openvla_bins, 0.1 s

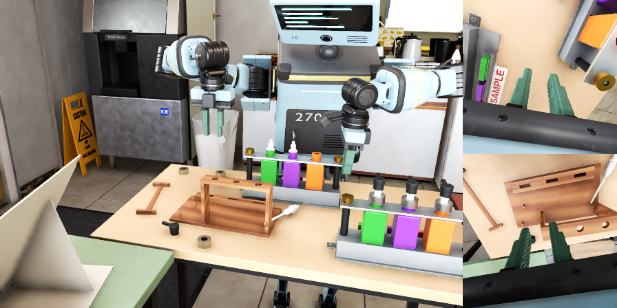R -50 -63 1131, 0 94 35, 96 9 -25, 27. L 317 36 1118, -4 91 40, 15 -40 91, 25. Base. Camera 576, 0 -94 -34

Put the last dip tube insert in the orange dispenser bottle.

128 128 127 128 128 128 62 114 135 136 130 106 119 57 128 128 128
